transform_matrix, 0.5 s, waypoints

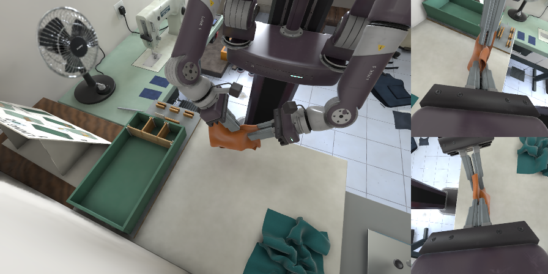R 469 -64 177, -14 56 -82, 97 24 0, 3. L 455 -6 148, 23 -80 -55, -96 -27 0, 8. Base. Camera 814 15 657, -49 -25 -84, -39 92 -4
right matrix: -0.198 0.970 -0.140 0.469 0.791 0.242 0.562 -0.064 0.579 0.001 -0.816 0.177; gripper: 0.003
left matrix: 0.150 -0.962 0.229 0.455 -0.528 -0.274 -0.804 -0.006 0.836 0.000 -0.549 0.148; gripper: 0.008
base: 0.000 0.000 0.000

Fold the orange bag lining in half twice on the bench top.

right matrix: -0.304 0.929 -0.211 0.443 0.772 0.370 0.517 -0.063 0.558 -0.005 -0.830 0.173; gripper: 0.002
left matrix: 0.202 -0.921 0.334 0.420 -0.468 -0.390 -0.793 -0.009 0.860 0.004 -0.510 0.139; gripper: 0.007
